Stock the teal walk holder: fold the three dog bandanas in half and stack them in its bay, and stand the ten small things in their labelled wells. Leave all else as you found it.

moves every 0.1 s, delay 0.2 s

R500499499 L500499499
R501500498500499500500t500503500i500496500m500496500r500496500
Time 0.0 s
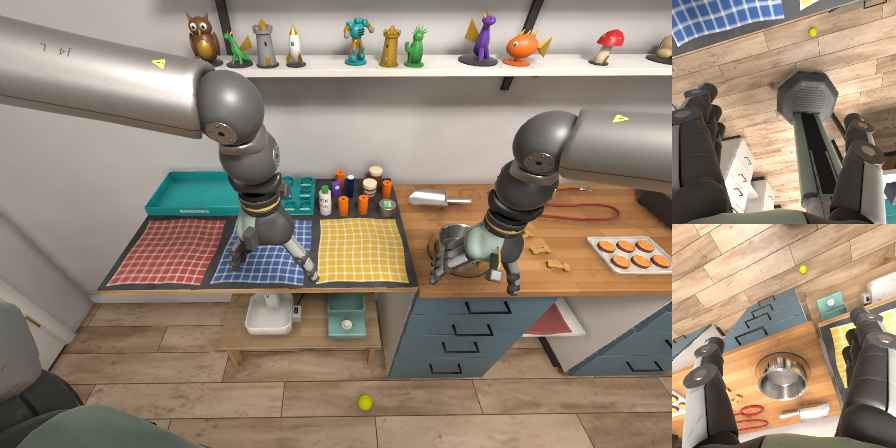C545 R573623332500600500405500531126t500425645i523574647m500574647r477574647e613527274 L476611331500600500595500469126t500576645i523426647m500426647r477426647e408514310

R503500496500496500500t500507500i500493500m500493500r500493500
R505501494500493500500t500510500i500490500m500490500r500490500
R507501492500490500500t500511500i500490500m500490500r500490500
R509501491500487500500t500509499i500490499m500490499r500490499
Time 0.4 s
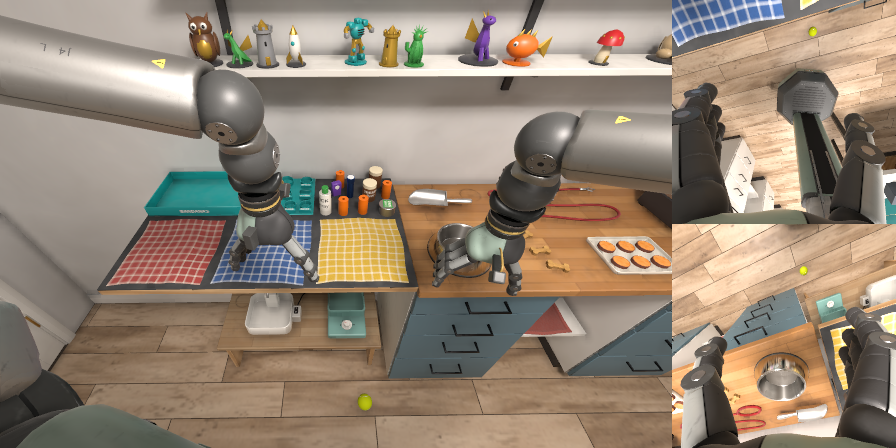C545 R573623331500600500404500528124t500428645i523570647m500570647r477570647e614527274 L476611331500600500595500469126t500576645i523426647m500426647r477426647e408514310

R510502490500484500500t500507499i500489499m500489499r500489499
R511502489500484500500t500506500i500489500m500489500r500489500
R511502489500484500500t500506500i500489500m500489500r500489500
R510502489500484501500t500507500i500489500m500489500r500489500
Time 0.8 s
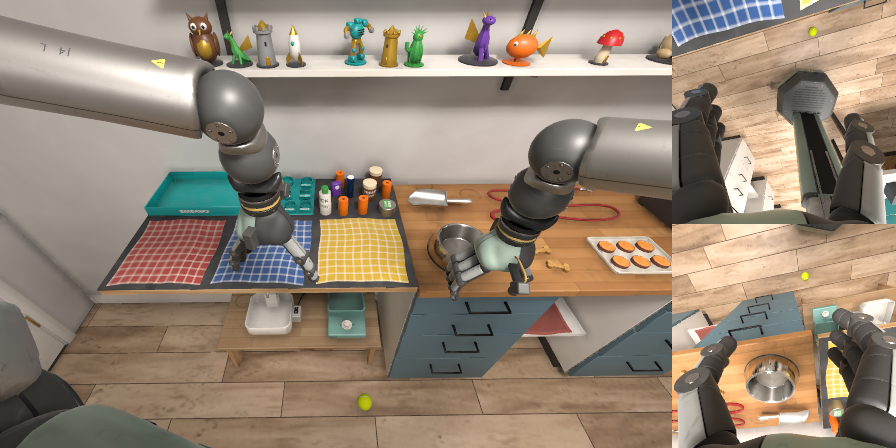C545 R577624328501600500400501506097t500440645i523555646m500555646r477555646e617527271 L476611331500600500595500469126t500576645i523426647m500426647r477426647e408514310

R510503488500483501500t500508500i500489500m500489500r500489500
R511503489500483500500t500509500i500488500m500488500r500488500e506497492
R511502489500484500500t500510500i500495500m500495500r500495500e505496492
R510502489500484500500t500510500i500495500m500495500r500495500
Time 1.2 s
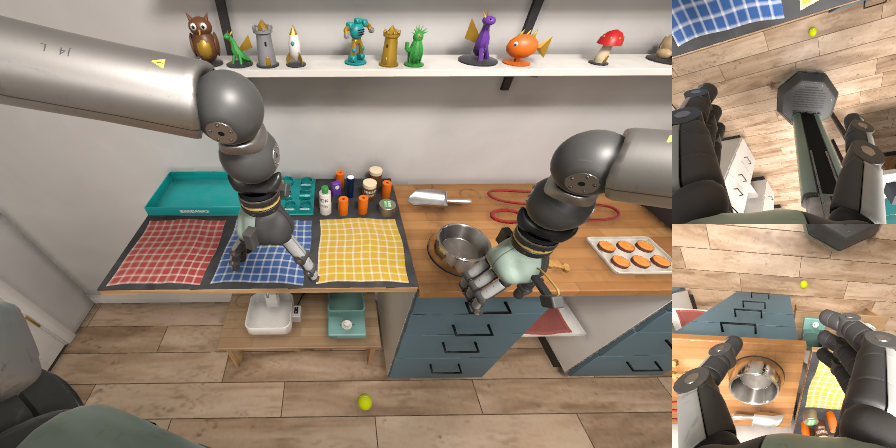C545 R582626323500600500402500481078t500446645i523542646m500542646r477542646e621527267 L476611331500600500595500469126t500576645i523426647m500426647r477426647e408514310

R510502489500484500500t500510500
R511502490500484500500t500510500
R511502490501484500500t500503500i500496500m500496500r500496500
R511503489501484500500t500514498i500491499m500491499r500491499
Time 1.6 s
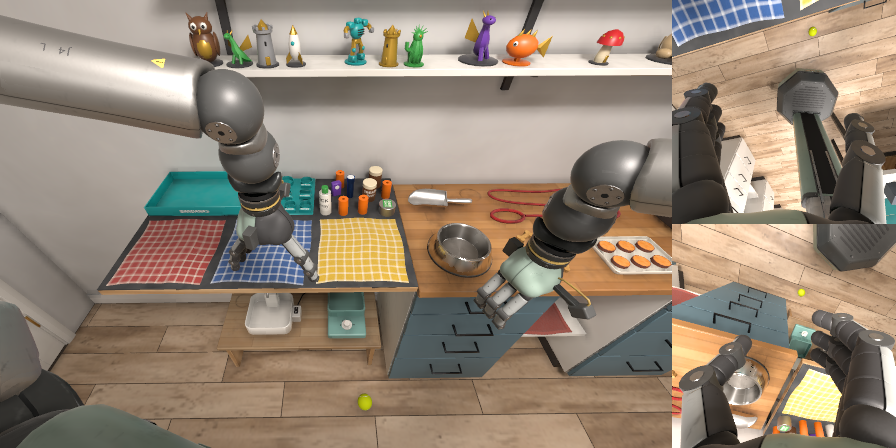C545 R586627320500600500408500460063t500456645i523537647m500537647r477537647e624525262 L476610331500600500595500469126t500576645i523426647m500426647r477426647e408514310

R510503489500484500500t500502500i500499500m500499500r500499500
R510502489499483500500t500506499i500499500m500499500r500499500
R510502489500483500500t500498500i500504500m500504500r500504500e508505492
R510502489500484500500i500503500m500503500r500503500e510509491
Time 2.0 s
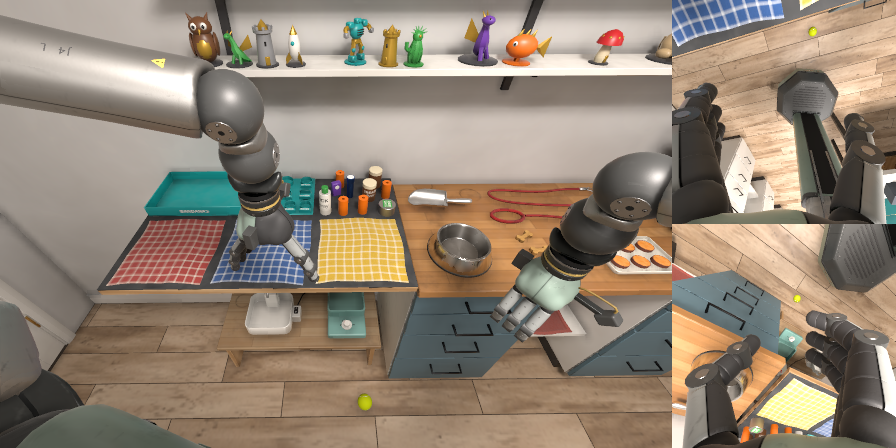C545 R591628315500600500423500436049t500465645i523532646m500532646r477532646e627526258 L476610331500600500595500469126t500576645i523426647m500426647r477426647e408514310

R511502489500484500500e508506491
R511503489500484500500
R510502489500484500500
R510502489500484500500
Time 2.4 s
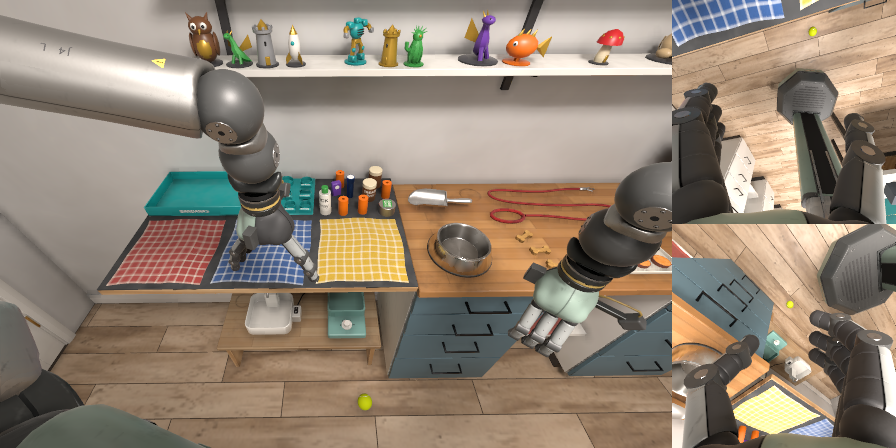C545 R596629311500600500441500419053t500464645i523535646m500535646r477535646e631528253 L476610331500600500595500469126t500576645i523426647m500426647r477426647e408514310

R510502490500483500500
R510502490500484500500e508509491
R510502490500484500500e509512491
R510503489500485500500e507506491
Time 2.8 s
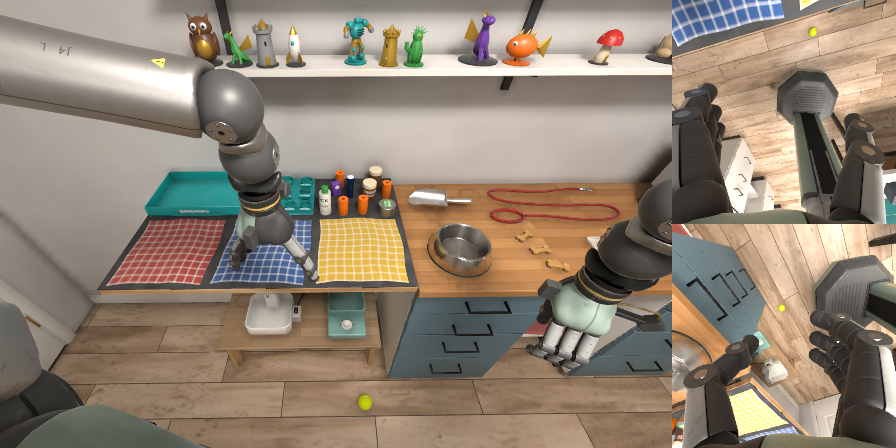C545 R601631307500600500464500407053t500464645i523535646m500535646r477535646e634528249 L476610331500600500595500469126t500576645i523426647m500426647r477426647e408514310

R509502491500487500500
R506501493500490500500
R504500494500492500500
R502500496500495499500
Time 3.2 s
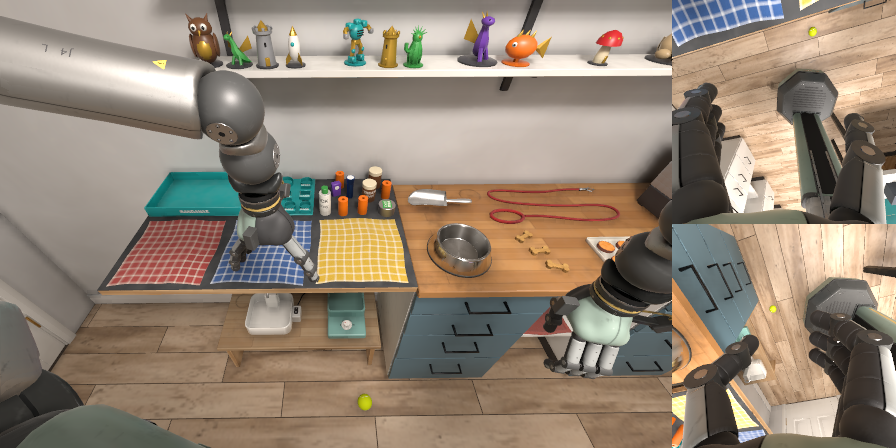C545 R605632303499600500482500402053t500464645i523535646m500535646r477535646e638532244 L476611331500600500595500469126t500576645i523426647m500426647r477426647e408514310

hold
hold
hold
hold
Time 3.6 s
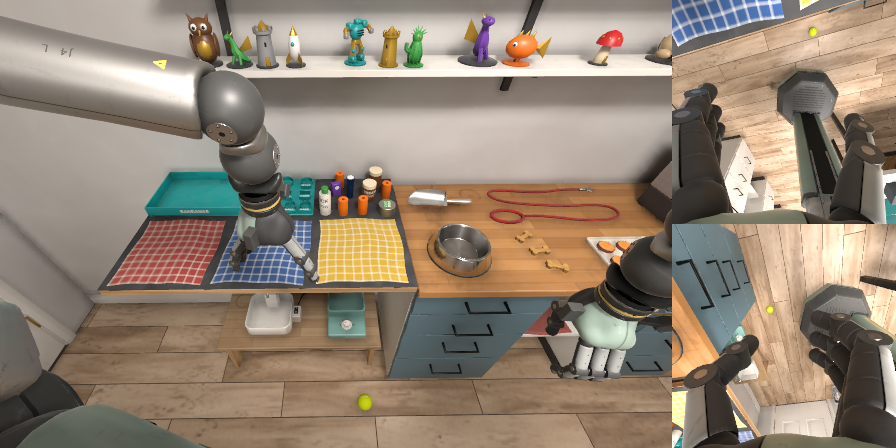C545 R606633302500600499490500400053t500464645i523535646m500535646r477535646e638532243 L476611331500600500595500469126t500576645i523426647m500426647r477426647e408514310

hold
R499498498
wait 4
L498499499500499500500
L496498501501498500500
L493497502501496500500
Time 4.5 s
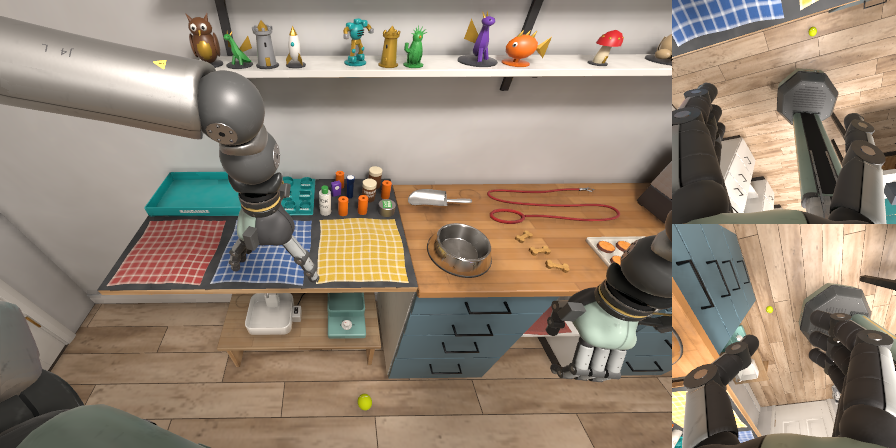C545 R606632301500600499490499400053t500464645i523535646m500535646r477535646e639532242 L476611331500600500595500469126t500576645i523426647m500426647r477426647e408514310

L490497503501494500500e495498495
L488496505501493500500e494497493
L486496505502492500500e492498492
L484495506502491499500e489498490
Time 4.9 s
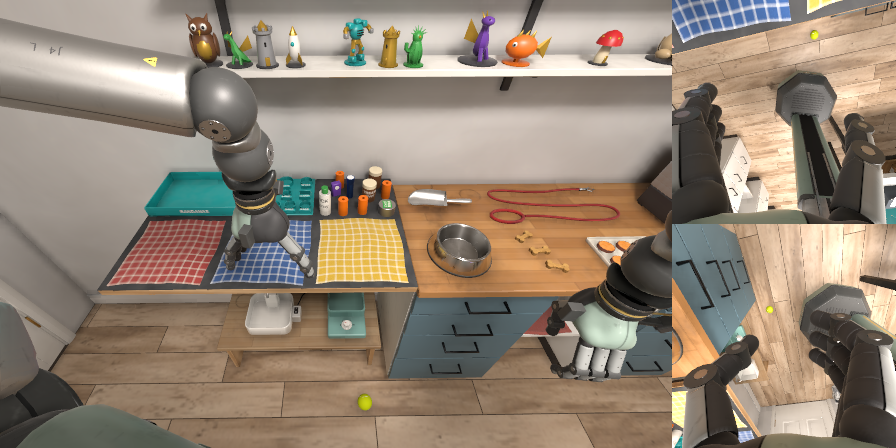C545 R606632301500600499490499400053t500464645i523535646m500535646r477535646e638532242 L473610332500600501597501475126t500576645i523426647m500426647r477426647e406514309

L482494506502489499500e488498489
L479494506502487499500e487499488
L477495506502486499500e486500487
L477495506502486498500e485500486
